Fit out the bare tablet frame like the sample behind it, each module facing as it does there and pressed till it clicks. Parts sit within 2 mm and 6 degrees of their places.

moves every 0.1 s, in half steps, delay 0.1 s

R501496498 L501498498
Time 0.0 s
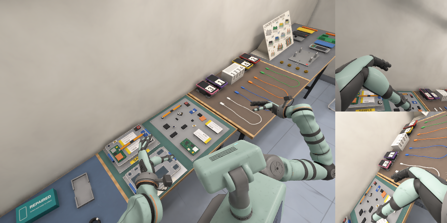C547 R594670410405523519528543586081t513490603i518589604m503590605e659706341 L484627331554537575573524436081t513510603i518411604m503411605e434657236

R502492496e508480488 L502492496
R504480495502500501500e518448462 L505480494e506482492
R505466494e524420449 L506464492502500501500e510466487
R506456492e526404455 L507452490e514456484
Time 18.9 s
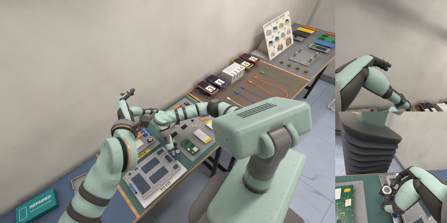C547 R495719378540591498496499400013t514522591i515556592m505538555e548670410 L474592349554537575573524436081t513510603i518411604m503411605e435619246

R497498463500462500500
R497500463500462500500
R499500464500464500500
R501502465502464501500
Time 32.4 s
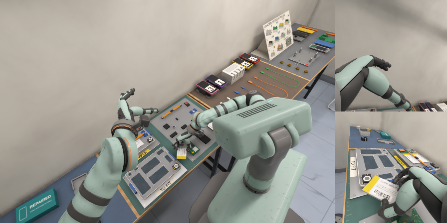C547 R499719378492585448401501517029t514512592i514568592m505538553e594671418 L474592349554537575573524436081t513510603i518411604m503411605e435620246

R444496445502540501500
R444496445502540501500
R443496447501540503500
R444500445502540501500
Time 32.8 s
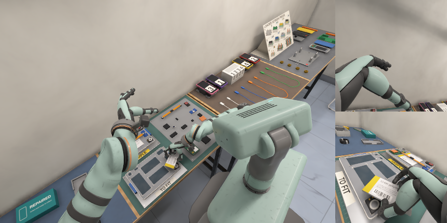C547 R487719366477585453411500545029t514512592i514568592m505538553e582689409 L474592349554537575573524436081t513510603i518411604m503411605e435620246

R446502446500540500500t498510497
R451502450502536501500
R459506456502530501500
R470512466502524501500
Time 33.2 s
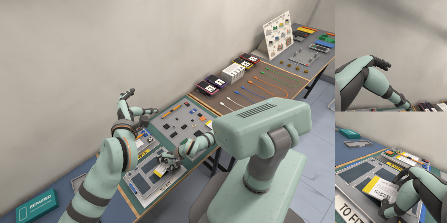C547 R475720355464585461426500567029t513512592i514568592m505538553e569703393 L474592349554537575573524436081t513510603i518411604m503411605e435620246

R478516476502520501500
R490514489500512500500
R498512495500506500500
hold
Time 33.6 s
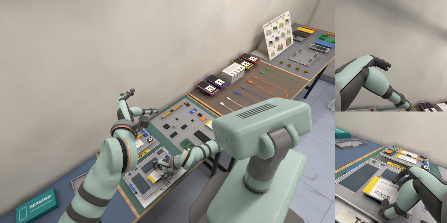C547 R470724351460585465435500576029t513512592i514568592m505538553e565707385 L474592349554537575573524436081t513510603i518411604m503411605e435620246

hold
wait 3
R504496502
hold
hold
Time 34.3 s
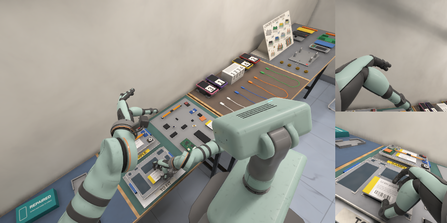C547 R470724351460585466435500576029t513512592i514568592m505538553e565707385 L474592349554537575573524436081t513510603i518411604m503411605e435620246

hold
R502500501498502499500
R504504500
R504504500497502501500
R504502500497502501500t501510497
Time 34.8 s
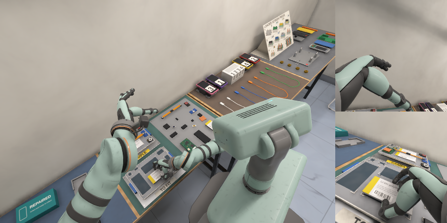C547 R470725351460585465436501577029t513512592i514568592m505538553e566707385 L474592349554537575573524436081t513510603i518411604m503411605e435620246

R502502501
R502502501
R503500499
R503500499
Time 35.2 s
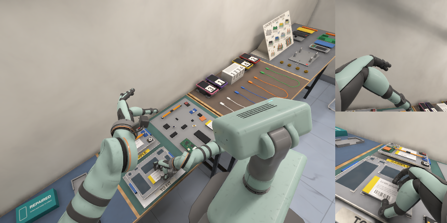C547 R470726351459584465437501577029t514512592i514567592m505538553e567708385 L474592349554537575573524436081t513510603i518411604m503411605e435620246

hold
hold
R502496501500498500500
R502494501500496500500
hold
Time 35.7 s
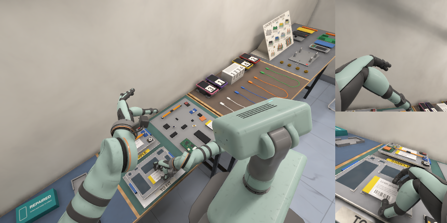C547 R471726351460584465436502577029t514512592i514568592m505538553e567707385 L474592349554537575573524436081t513510603i518411604m503411605e435620246

R503498499
hold
R503500499
hold
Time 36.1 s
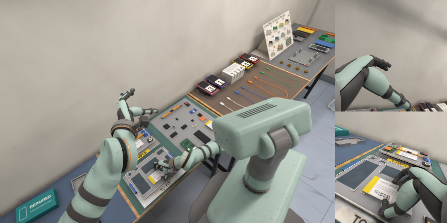C547 R471726351460584464435502576029t514512592i514568592m505538553e567707385 L474592349554537575573524436081t513510603i518411604m503411605e435620246

hold
Rt500508498i501490498
R502500501t500503499i500497499
Rt500499500i500501500
R503498499t499499500i500502500
R503496499t499498501i500503501
R502494501t500497502i500503502
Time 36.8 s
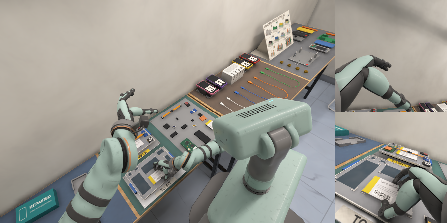C547 R471727351460584464435501576031t513510592i514569592m505538553e567707385 L474592349554537575573524436081t513510603i518411604m503411605e435620246

R502490501t500496502i500503502
R503490499i499502501m500499504
R503492499t500499500m500500505
Rm500500505
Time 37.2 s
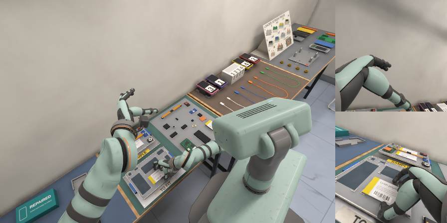C547 R471725351460584464435502576035t513507594i513572593m505537555e566707385 L474592349554537575573524436081t513510603i518411604m503411605e435620246

Rm500500505
Rm500499504
Rt500502498i500497498m500499504
R501498498t501509497i501491498
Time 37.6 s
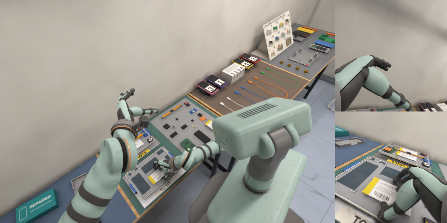C547 R471725351460584464435502576035t513507593i513572593m505537560e566707385 L474592349554537575573524436081t513510603i518411604m503411605e435620246

R499498497t500505499i500498500e494494504
R499500497t500504499i500497500m500500499
R501504498t499500499i500496499m500500501
R503508499t500504499
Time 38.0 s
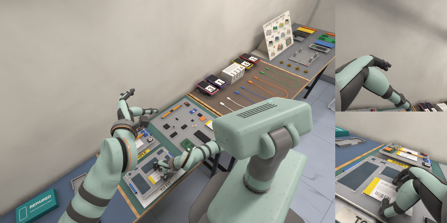C547 R470726351460584464435502576026t513513591i513567592m505536562e566707385 L474592349554537575573524436081t513510603i518411604m503411605e435619246

R504510500i500499499m500500501
R504514500
R503516499
R502520501i499500500
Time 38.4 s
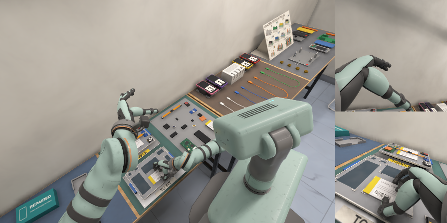C547 R470727351459584464435501576025t515515590i514568591m505536563e566707386 L474592348554537575573524436081t513510603i518411604m503411605e435620246

R500522500t498500500
R500522500t498502500i500495499m500500498
R500522500i500495500
Rm500500497
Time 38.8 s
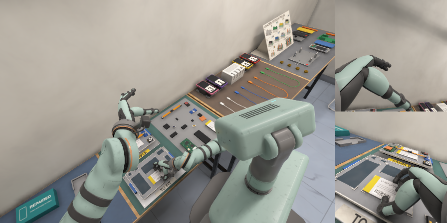C547 R471727351460584464435501576025t517515589i514568591m505536562e567707386 L474592349554537575573524436081t513510603i518411604m503411605e435620246

hold
hold
R498508499t496501502i499496501m500500499
R498494499t496497504i498500504m500500501
R501482498500504500500t496492506i498505506m500500502
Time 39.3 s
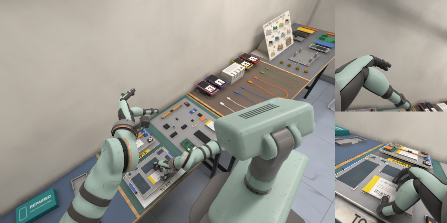C547 R470727351460584464435502576026t516514591i514567592m505536559e566707386 L474592349554537575573524436081t513510603i518411604m503411605e435620246

R506474501500506500500t497490506i499508506m500500503e495500497
R523466513502514501500
R542462529502522501500
R559470543500530500500
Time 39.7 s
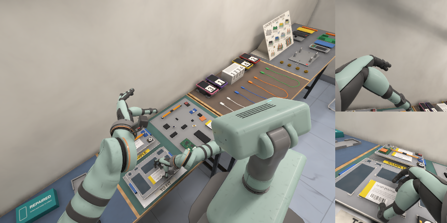C547 R473722354458584467441502581038t513505597i513575598m505536562e567708385 L473592349554537575573524436081t513510603i518411604m503411605e435620246

R571482556500536500500e559520483
R577490563502538501500e565516484
R577496563502538501500e567514481
R577498563503538499500e564512477
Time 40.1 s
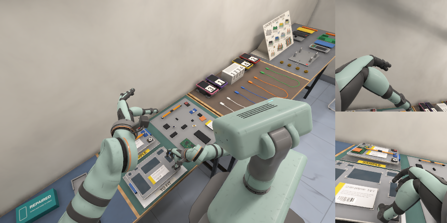C547 R490718368449584481467502594040t513504597i513575598m505536562e583713380 L474592349554537575573524436081t513510603i518411604m503411605e435620246

R577498563501538498500e562510476
R577498563501538498500e559506477
R577500563503540499500e558504476
R575500562503540499500e553502476
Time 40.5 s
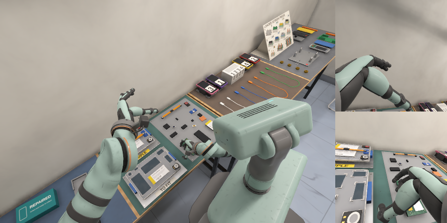C547 R506718382446584496495501600040t513504597i513575598m505536562e597714375 L474592349555537575573524436081t513510603i518411604m503411605e435620246

R575500562501538498500e549500475
R575498562501538498500e545498475
R575498562503538499500e541498475
R575498562503538499500e535500472
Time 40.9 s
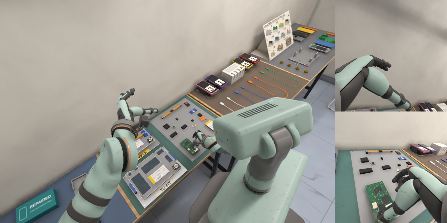C547 R522718396448584512523501597040t513504597i513575598m505536562e607713370 L474592349555537575573524436081t513510603i518411604m503411605e435620246

R575498562503540499500e525506456
R575498562501540498500
R575500562501538498500
R573502561503538499500e515500483
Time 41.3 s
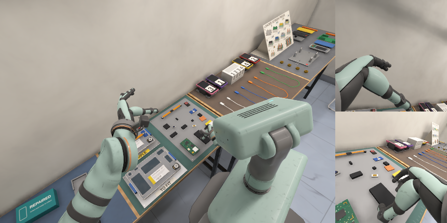C547 R536718409453585524547501588040t513504597i513575598m505536562e611714363 L474592349554537575573524436081t513510603i518411604m503411605e435620246

R571504560503538499500e509500486
R566510553501534498500e498506477
R556514546501530498500e493506477
R542520533501524498500e497504488
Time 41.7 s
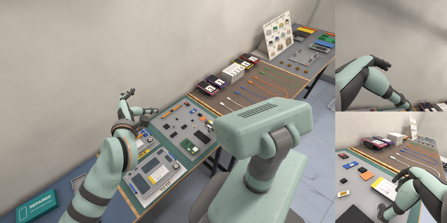C547 R551720422461585536568500573040t513504597i513575598m505536562e613714359 L474592349554537575573524436081t513510603i518411604m503411605e435620246

R527524522501518498500
R516520512501512498500
R507514503500506500500
hold
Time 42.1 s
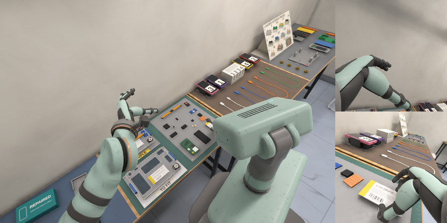C547 R556725426466585540576500565040t513504597i513575598m505536562e613715357 L474592349554537575573524436081t513510603i518411604m503411605e435620246

R501500498
hold
hold
R499502502
R496506503e494502495
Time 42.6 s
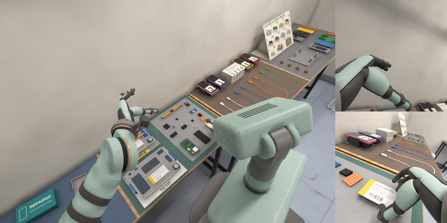C547 R556726426466585540576500565040t513504597i513575598m505536562e613715357 L474592349554537575573524436081t513510603i518411604m503411605e435620246

R496510505502500501500e488504492
R496512505e491504496
R496510505
R496508505
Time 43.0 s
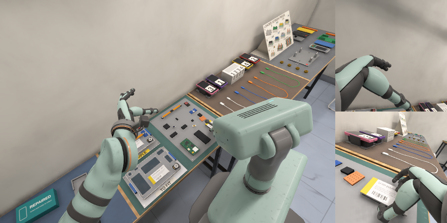C547 R555729427466585541576499564040t513504597i513575598m505536562e611715355 L474592349554537575573524436081t513510603i518411604m503411605e435620246

R498506504
R499504502
hold
hold
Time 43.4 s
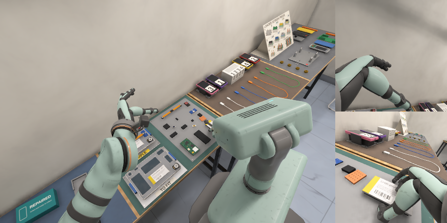C547 R554730428466585541576499565040t513504597i513575598m505536562e611715356 L474592349554537575573524436081t513510603i518411604m503411605e435620246

hold
Rt500504495i500495494
Rt500505494
Rt500505495i500496495
Rt500504497i500496498
Rt500505499i500495499
hold
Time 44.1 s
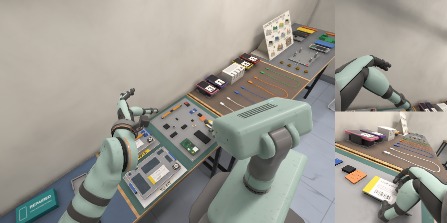C547 R554730428466585541576499565030t513510591i513569592m505536562e611715356 L474592349554537575573524436081t513510603i518411604m503411605e435620246

Ri500499500
Rt500504499i500496499m500500499
Rm500500498
Rt500505499i500495499m500500497
Ri501494499
Rt500505499i501493499m500500497
Rt500506499
R502494501t500507499i501492498m500500498
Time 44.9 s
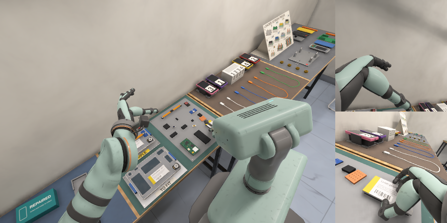C547 R554730428466585541576499565028t513512591i513568592m505537558e611715356 L474592349554537575573524436081t513510603i518411604m503411605e435620246

R502486501
R495474496500494500500t500508498i501490497m500500498
R485464489500486500500
R469460477500478500500t501510498i502489497m500500498e495498511
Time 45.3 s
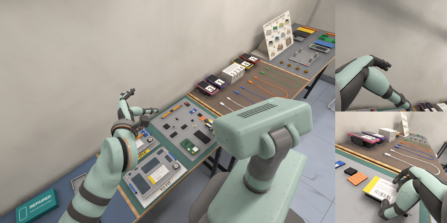C547 R553727428465585540574499567028t513512591i513568592m505537556e610716356 L474592349554537575573524436081t513510603i518411604m503411605e435620246

R450462465500472500500e490500513
R435472456499468502500t500511497i502488497m500501498e485502513
R425482449499464502500e482504516
R419488446500462500500e480502519
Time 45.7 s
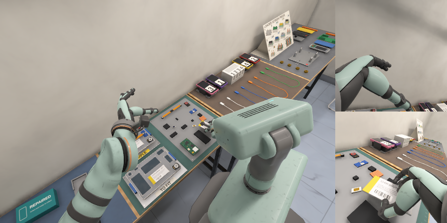C547 R541720419457585531558500582028t514512591i513568592m505537554e608716359 L474592349554537575573524436081t513510603i518411604m503411605e435620246

R417492446500460500500e479502521
R417496446499460502500e477500525
R419498446499462502500e472500527
R419496446499462502500e467500529
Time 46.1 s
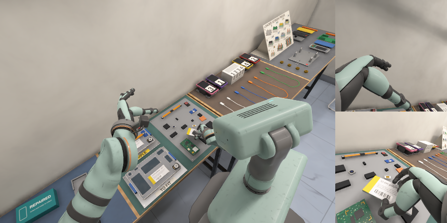C547 R520719406449585516529499596028t514512591i513568592m505538554e601716364 L474592349554537575573524436081t513510603i518411604m503411605e435620246

R417496446499460502500e463498531
R417498446499460502500e458496533
R417498446499460502500e453494533
R417498446499460502500e449492533
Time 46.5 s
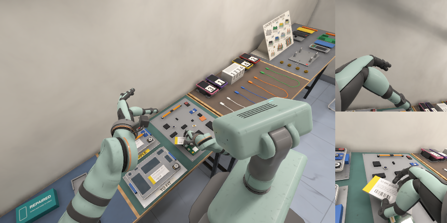C547 R504719395447585502503499600028t514512591i513568592m505538554e594716369 L474592349554537575573524436081t513510603i518411604m503411605e435620246

R417496446497460501500e444490534
R416496447498462499500e443486533
R415496447499462502500e438482533
R417498446499460502500e438480533
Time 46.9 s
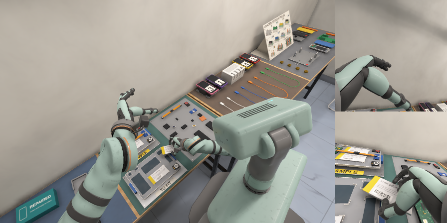C547 R485719382449585487474500597028t514512591i513568592m505538554e582714376 L474592349554537575573524436081t513510603i518411604m503411605e435620246

R418498448499462502500e437478530
R422498450499464502500e437474526
R430502456497466501500e443474522
R444506465497472501500e455478516
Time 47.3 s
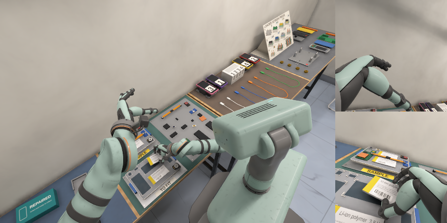C547 R467720371455585473448499586028t514512591i513568592m505538554e568710382 L474592349554537575573524436081t513510603i518411604m503411605e435620246

R457512473499478502500e467482513
R473516483499486502500e480486510
R490516493500492500500e493494506
R498508499500496500500e500498504
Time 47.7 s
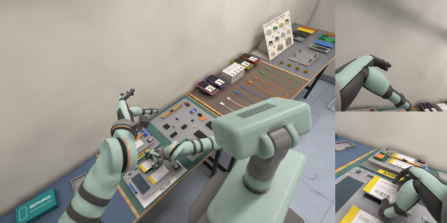C547 R459723365459585467437500577028t514512591i513568592m505538554e561706384 L474592349554537575573524436081t513510603i518411604m503411605e435620246

R503502499
hold
hold
hold
R503500499499500502500
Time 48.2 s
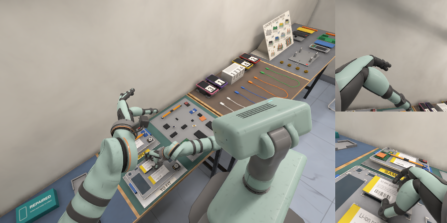C547 R459724365459585466436500577028t514512591i513568592m505538554e561706384 L474592349554537575573524436081t513510603i518411604m503411605e435620246

R504504500499498502500
R504504500
R504502500
R504502500
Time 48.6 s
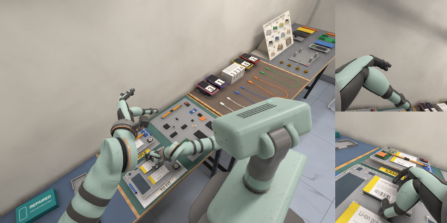C547 R459726365459584465435500576028t514512591i513568592m505538554e562706385 L474592349554537575573524436081t513510603i518411604m503411605e435620246

R503502499
hold
R502500501
hold
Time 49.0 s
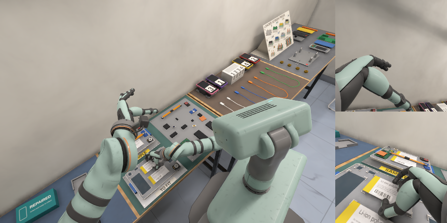C547 R459726365459584465435500576028t514512591i513568592m505538554e562706384 L474592349554537575573524436081t513510603i518411604m503411605e435620246

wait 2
R503500499t500508498i501491498m500500499
Rt500503499i500497499
Rt500499500i500501500m500500501
R503498499t499498500m500500501
R503496499i500503502
R502492501t500497502i500503503
R502490501t500497502i500504503
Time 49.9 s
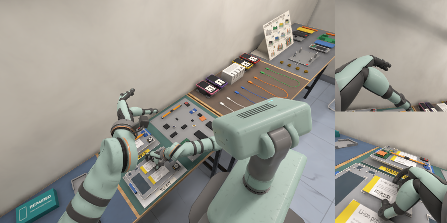C547 R459727365459585466435500576031t513511591i514570593m505538554e562706385 L474592349554537575573524436081t513510603i518411604m503411605e435620246

R503490499t500497502i500501501m500499502
Ri499500500m500499505
Ri499499499m500500505
Rm500500505
